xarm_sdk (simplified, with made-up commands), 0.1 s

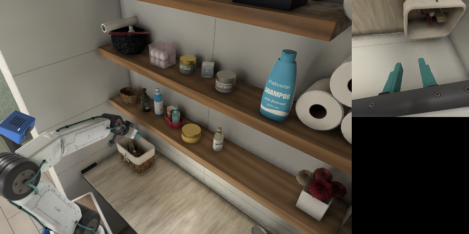R 619 184 320, 57 28 -78, -42 91 2, 33. Camera 261 -733 1137, 44 67 -59, 83 -56 -2
arm.set_servo_cartesian([619.2, 184.5, 319.8, 178.5, 39.0, -156.3])
arm.set_gripper_position(254)

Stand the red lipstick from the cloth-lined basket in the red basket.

arm.set_servo_cartesian([624.5, 212.0, 275.9, 178.9, 37.0, -151.0])
